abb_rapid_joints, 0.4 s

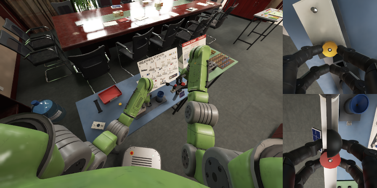R joints 6 11 82 20 120 148 75, 575 -246 273, 0 0 -100, 78 63 0, 16, tips 19 -15 145, 18 17 145, -18 17 145, -18 -16 145. L joints -24 -3 47 67 123 143 -16, 477 19 119, 0 0 -100, 96 28 0, 19, tips 18 17 147, 18 -18 146, -18 -6 143, -18 6 143. Torso joints 754. Base. Camera 106 6 809, 56 6 -83, 10 -99 0
T_ROB_R: MoveAbsJ [5.6,11.4,81.8,19.8,119.5,148.5,74.8], vmax, fine, tool0;
T_ROB_R: g_MoveTo 16.4;
T_ROB_R: Set_thumb [18.9,-15.4,145.4];
T_ROB_R: Set_index [18.4,17.0,145.2];
T_ROB_R: Set_middle [-18.4,16.6,145.1];
T_ROB_R: Set_ring [-18.4,-15.9,145.2];
T_ROB_L: MoveAbsJ [-24.4,-3.0,47.0,66.9,123.2,143.5,-15.9], vmax, fine, tool0;
T_ROB_L: g_MoveTo 19.5;
T_ROB_L: Set_thumb [18.4,17.3,146.7];
T_ROB_L: Set_index [18.4,-18.2,146.4];
T_ROB_L: Set_middle [-18.4,-5.6,142.7];
T_ROB_L: Set_ring [-18.4,5.6,142.5];
Set_torso [754.1];
Set_base [0.0,0.0,0.0];

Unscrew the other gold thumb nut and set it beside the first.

T_ROB_R: MoveAbsJ [5.6,11.4,82.0,19.6,119.4,148.7,74.6], vmax, fine, tool0;
T_ROB_R: g_MoveTo 1.7;
T_ROB_R: Set_thumb [18.9,22.5,120.5];
T_ROB_R: Set_index [17.9,-36.1,97.7];
T_ROB_R: Set_middle [-19.4,-35.3,102.1];
T_ROB_R: Set_ring [-18.9,35.1,103.2];
T_ROB_L: MoveAbsJ [-22.1,2.8,36.7,73.6,119.5,148.5,33.1], vmax, fine, tool0;
T_ROB_L: g_MoveTo 5.0;
T_ROB_L: Set_thumb [18.6,0.5,139.8];
T_ROB_L: Set_index [18.4,4.9,136.6];
T_ROB_L: Set_middle [-18.4,5.0,137.2];
T_ROB_L: Set_ring [-18.4,-4.9,137.0];
Set_base [0.1,0.0,0.0];
